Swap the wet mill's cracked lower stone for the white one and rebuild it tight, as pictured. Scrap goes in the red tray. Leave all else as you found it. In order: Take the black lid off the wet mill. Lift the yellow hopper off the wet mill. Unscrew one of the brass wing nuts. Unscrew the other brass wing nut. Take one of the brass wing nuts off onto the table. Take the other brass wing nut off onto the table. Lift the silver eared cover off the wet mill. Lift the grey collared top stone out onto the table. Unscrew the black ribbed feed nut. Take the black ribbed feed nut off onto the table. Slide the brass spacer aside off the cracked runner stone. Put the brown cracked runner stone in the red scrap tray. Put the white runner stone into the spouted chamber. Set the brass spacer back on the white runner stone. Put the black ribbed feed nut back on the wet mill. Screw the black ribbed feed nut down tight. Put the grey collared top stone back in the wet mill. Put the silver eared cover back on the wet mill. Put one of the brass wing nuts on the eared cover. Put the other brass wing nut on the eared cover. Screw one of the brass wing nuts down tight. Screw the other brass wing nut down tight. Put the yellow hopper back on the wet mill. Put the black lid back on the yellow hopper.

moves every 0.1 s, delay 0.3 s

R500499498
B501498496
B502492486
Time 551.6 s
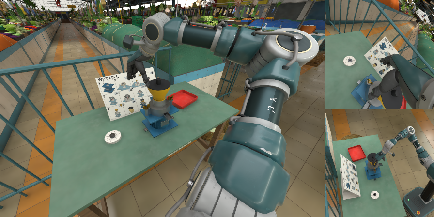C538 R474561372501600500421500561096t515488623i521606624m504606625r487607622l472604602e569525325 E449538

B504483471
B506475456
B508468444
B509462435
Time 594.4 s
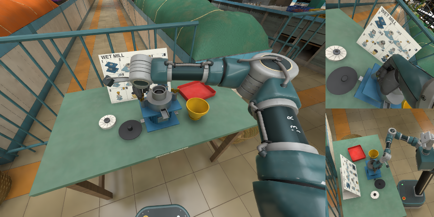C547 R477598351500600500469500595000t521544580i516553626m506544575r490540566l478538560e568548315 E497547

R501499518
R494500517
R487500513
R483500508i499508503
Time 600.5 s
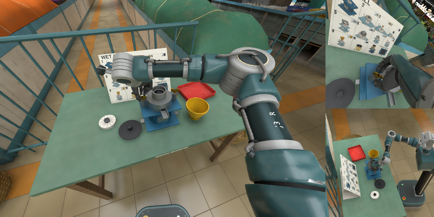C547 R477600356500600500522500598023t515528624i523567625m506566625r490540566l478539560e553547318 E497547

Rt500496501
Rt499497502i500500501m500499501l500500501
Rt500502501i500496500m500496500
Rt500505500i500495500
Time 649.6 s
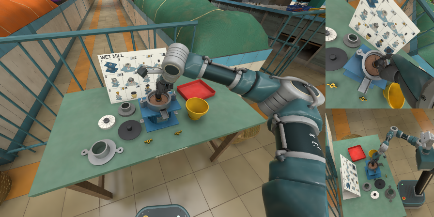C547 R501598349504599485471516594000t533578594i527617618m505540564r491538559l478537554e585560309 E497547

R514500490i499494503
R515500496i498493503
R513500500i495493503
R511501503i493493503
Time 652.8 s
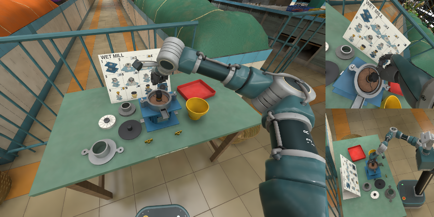C547 R497592363500600500469500595003t531556615i527609623m505538586r491538560l478537555e581559311 E497547

Rt494481496m501523501r500501502l500500501
Rm500508499r499501501l500501501
Ri500503499
R499501499t500506501i500499500m500498499
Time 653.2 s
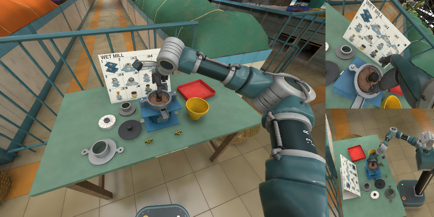C547 R497592363500600500469500595096t516491624i524603625m506604626r491540565l479538559e581559311 E497547

R499508499500501500500t500512501i500493500m500492500r500500501
R499517499500503500500t500516501i500489500m500488500
R499519499t500513500m500487500
R499516499t500512500i500491499m500488500e502504499
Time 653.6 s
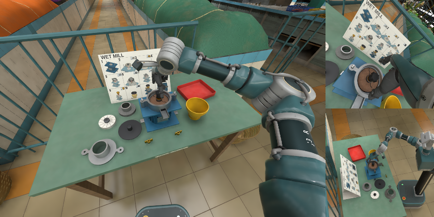C547 R497593363500600500470500595093t515494624i524600626m506603625r490540566l479539559e581560311 E497547

R499509499t500514500i500489500m500488500e502501499
R499503499t500513500i500487500m500488500
Rt500506500i500488500m500488500
Rt500503500i500495500m500495500
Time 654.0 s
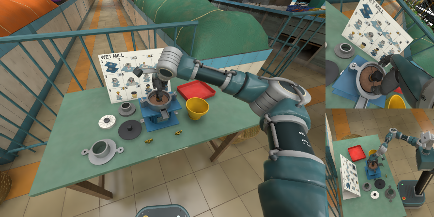C547 R497599363500600500472500596066t515508624i524589625m506589625r490540566l479539559e581562311 E497547

Rt500502500i500495500m500495500
Rt500503500i500498500m500498500
Rt501516497i499491499m500492498r500501498l500500498
Rt500502500i500497500m500496500r500501500l501500500
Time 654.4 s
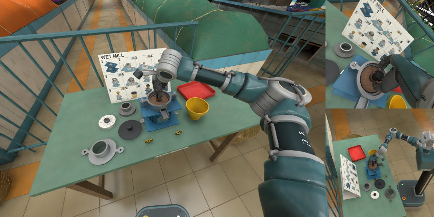C547 R497600363500600500472500596044t515518624i524577625m506577625r490540566l479539559e581562311 E497547

Rt500505500i500493500m500492500l500500501
Rt499495501i501490500m500490501r500500501
Ri500489500m500489500
Rt500505500i500499500m500499500l501500499
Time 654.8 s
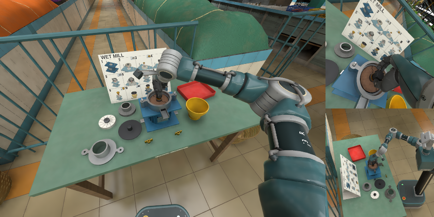C547 R497600363500600500472500596032t515524624i524571625m506571625r490541566l479539559e581562311 E497547

Rt501513498i499499499m500500499r500500497l501500497
Rt501519496i499497498m500498497
Rt501514496i499494497m500495497r500500497
Rt501514496i499491497m500492497r500500497l501500498
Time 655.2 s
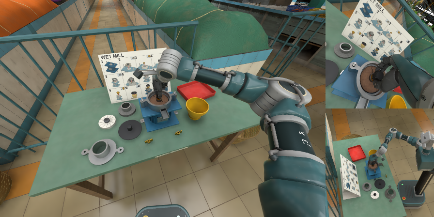C547 R497600363500600500472500596025t515524624i524564626m506564625r490541566l479539559e581562311 E497547

Rl501501498
Rt501512498i499493499m500494499r500500497l501501498
Rt501510498i499495499m499496499r500500497l500500498
Rl500500498
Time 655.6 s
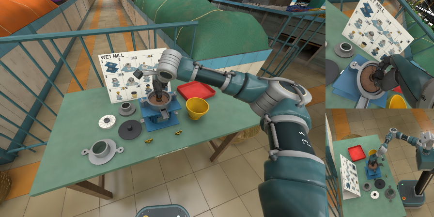C547 R497600363500600500472500596022t515527624i524565624m506564624r490540562l479539556e581562311 E497547

Rr500501497l500500498
R499499499500494500500l500501498
R499498499500486500500
R500497499500481500500r500501498l500501499
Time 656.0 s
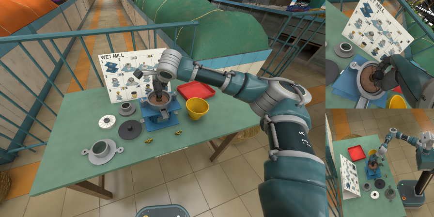C547 R497600363500600500472500596023t515527624i523565625m506564625r490540559l479540553e581562311 E497547

R500497499501480500500
R500498499501481500500
R499498499500481501500t500511497r499501499l500501499
R499498500500482501500t500513497i500494499m500495498
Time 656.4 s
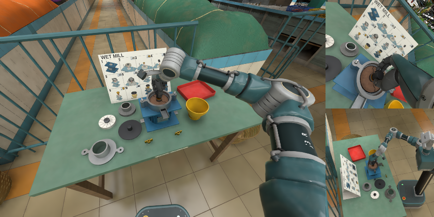C547 R497599363500600500454500589023t515527624i523565625m506564625r490542557l479541552e584563309 E497547

R499497500500485500500t500515496i500493498m500494498
R499492499500491500500
R500485499i499492498
R511482501500502500500i499493498
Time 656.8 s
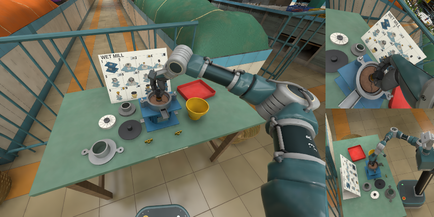C547 R496598363500600500432500573023t515527624i524565625m506564625r490543556l478542551e586564308 E497547

R524484505500505499500
R538490508500508500500e522492486
R548495511500510500500
R553501512500511500500
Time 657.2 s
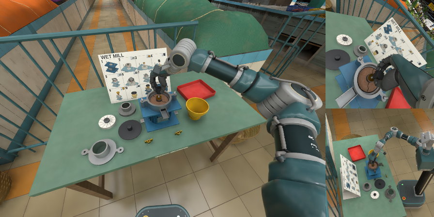C547 R500593364500600500430500571022t514527624i524564625m506564625r490543556l478542551e588562307 E497547

R553506512500510500500
R552511512500510499500
R551513512500510499500t502515496m500493497
R550516512500509500500
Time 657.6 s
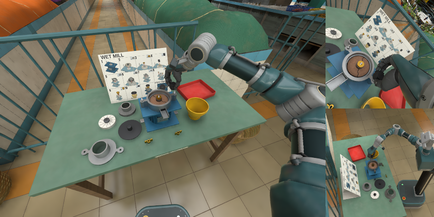C547 R522592369499600500441500581022t514527624i524564625m506564625r490543556l478542551e599562299 E497547

R550518512500509500500e517504481
R548523510500509499500
R546526510501508499500t502513497i499494499m499495498
R544531510500508499500t502510498i499495499m499496499
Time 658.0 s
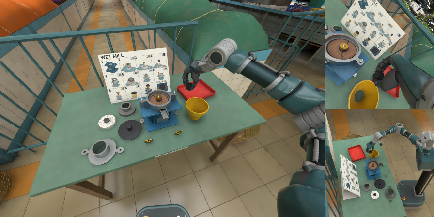C547 R540598374499600500451500587022t514527624i524564625m506564625r490543556l478542551e606564291 E497547

R541534509500507500500
R536539508500507500500
R531543506501506500500t501512497
R524545505501504499500i499494498m500495498
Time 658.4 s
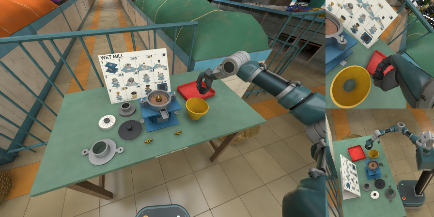C547 R562612380500600499463501593023t515527624i524565625m506564625r490543556l478542551e610568286 E497547

R518546503501502499500t501514497i499493498m500494498e499513498
R510541501t501515496e497511502
R505533500
R500523499t501513497m500495498
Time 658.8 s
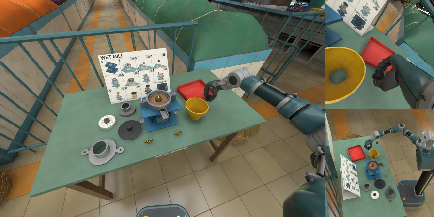C547 R572631383500600500469500595023t515527624i523565625m506564625r490543556l478542551e611574284 E497547

R499515499t501510497i500495498m500496498
R499507499
hold
Ri499495499
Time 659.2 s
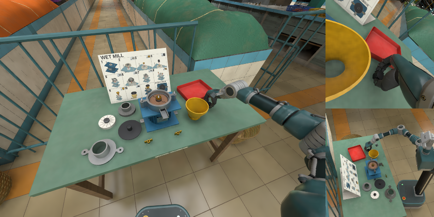C547 R574641383500600500469500595022t515527624i523565625m506565625r490543556l478542551e610577284 E497547

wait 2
R499499499t501506499i500497499m500497499
R499498499t500501500i501500500m500499500
Rt500499500i500501500m500501500
R499497499t500499500i500502500m500502500
R499497499t500498500i500502500m500503500
R499495499t500497500i500503500m500503500
R499488499t500492500i500508500m500509500r500498502l500499501
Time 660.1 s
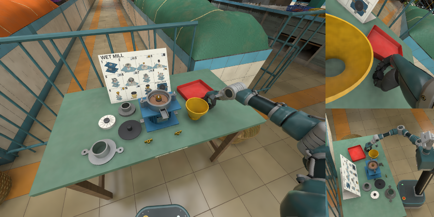C547 R574642383500600500469500595026t515525624i524566625m507566625r490543556l478542551e610577284 E497547

R498478499t500490500i500511500m500511500r500498506l501498505
R495464498m500510500r500500505l500498504
R491454497i500506500r500499504l501498506
R481451495r500500502
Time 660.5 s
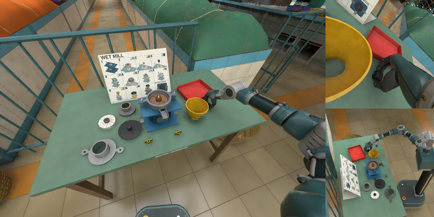C547 R574638383500600500469500595036t515521624i524572625m507572625r490541557l478542551e611576284 E497547

R470456492r500500502l501499504e499485505
R461462490r500500502e496488508
R456468488499500500500r500500502e493491511
R452474487r500500502e491493513
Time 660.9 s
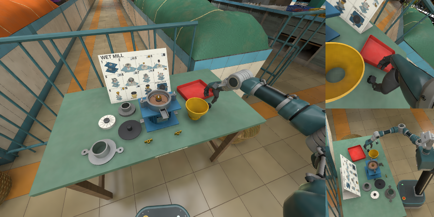C547 R567619381500600501469499595050t515514624i524580625m507580625r490541562l479539558e611570284 E497547

R450478487r500500502e489493515
R449482487
R448484486
R448485486
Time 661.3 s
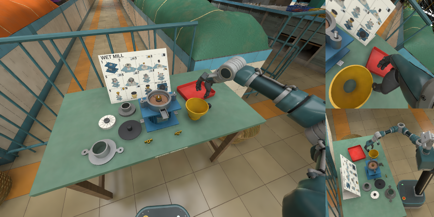C547 R548607376500600500469500595051t515514624i524580625m507580625r490541565l479539559e608566289 E497547

R448487486
R447489486e475495523
R447491486e473494523
R449493486e473497521
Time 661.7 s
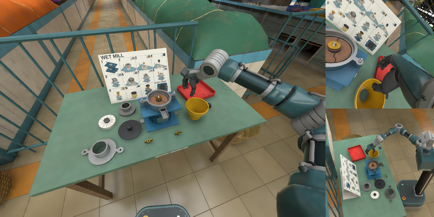C547 R530602371500600500469500595051t515514624i524580625m507580625r490541566l479539559e600565298 E497547

R452494487e472497520
R460495489
R468497491
R478498493
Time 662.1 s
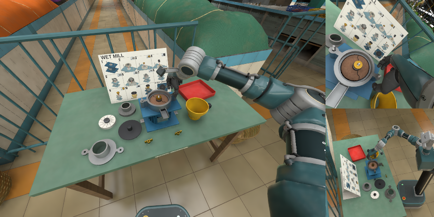C547 R507599365500600500469500595051t515514624i524580625m507580625r490541566l479539559e589563307 E497547

R485499495
hold
R497499499
hold
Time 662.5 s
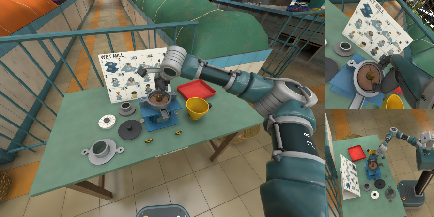C547 R498598363500600500469500595051t515514624i524580625m507580625r490541566l479539559e582562310 E497547

hold
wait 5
R499509499t500502500i500498500m500498500
R499518499t500508500i500492500m500493500
R499521499t500512500i500488500m500488500
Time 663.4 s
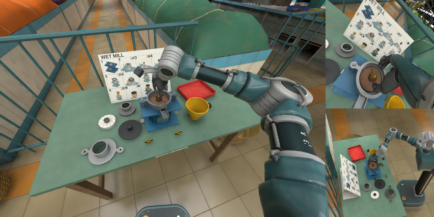C547 R497597362500600500469500595051t515514624i524580625m507580625r490541566l479539559e581562311 E497547

R499516499t500511500i500488500m500488500
R499508499t500510500i500488500m500488500
R499503499t500509500i500489500m500489500
R499500499t500501500i499500500m500500499
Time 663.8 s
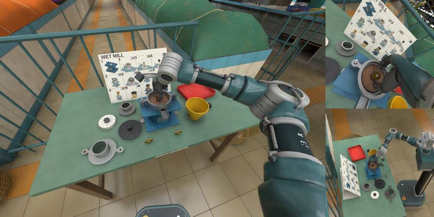C547 R497605362500600500469500595030t515524624i524569625m507569625r490541566l479539559e582566310 E497547

Rt501505498i499501499m499499498r500500499l500501499
Rr500500498l500501498
Rt501510498i499494499m500493499r500500497
Rr500500497l500500497
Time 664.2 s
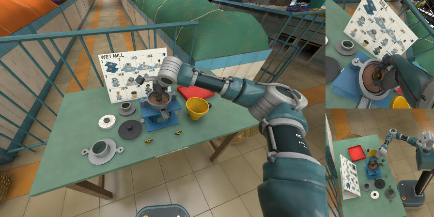C547 R497605363500600500469500595023t515526625i524564626m507565626r490541566l479539559e582566310 E497547

Rt500508499
hold
Ri500496499
Rt500509498
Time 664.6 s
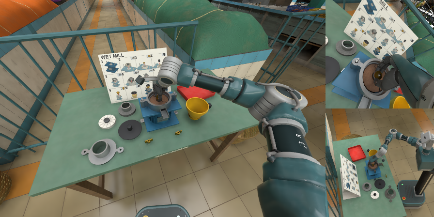C547 R497605363500600500469500595021t515528624i523563625m507564625r490541562l478540557e582566311 E497547

hold
hold
R499495498
R499489498
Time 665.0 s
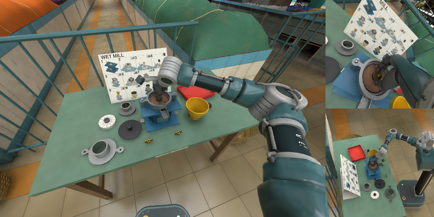C547 R497605363500600500469500595021t515528624i524563626m507564626r490540562l478539556e582566311 E497547

R499484499m499494498r500501499
R499481499t501510498i499496499r500501498l501501499
R501477500t501511497m499493497l501501498e501488500
R504475501t501512497i499495499r500501497e503485499
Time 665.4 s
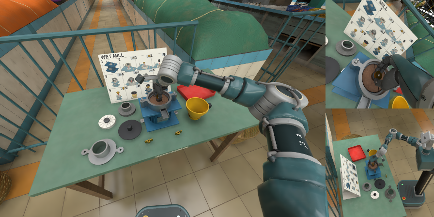C547 R497602362500600500469500595020t515528624i524562625m507564626r490541562l478539556e582565311 E497547

R516480504t501513496i499494498m500492497l500501498
R528489508
R537498511t501514496r500501498l500501498
R537505511
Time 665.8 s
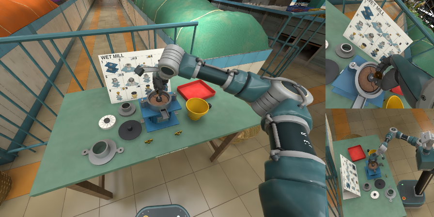C547 R498594363500600500469500595019t515528624i524562626m506564625r490542559l479541554e583560310 E497547

R532508510
R525507508
R517505505
R510504502
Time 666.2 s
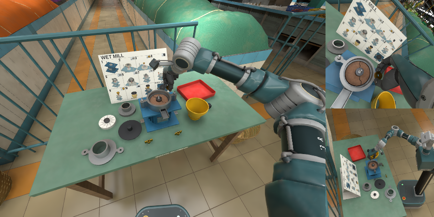C547 R513594368500600500469500595019t515529624i524562625m506564625r490543557l478542552e592562304 E497547

R504502500
hold
R499499499
hold
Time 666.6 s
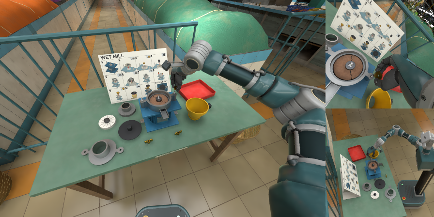C547 R519596370500600500469500595019t515529624i524562625m506564625r490543557l478542552e595563302 E497547

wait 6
R498500499
R497501498
R496501497
R496501497
R495501498
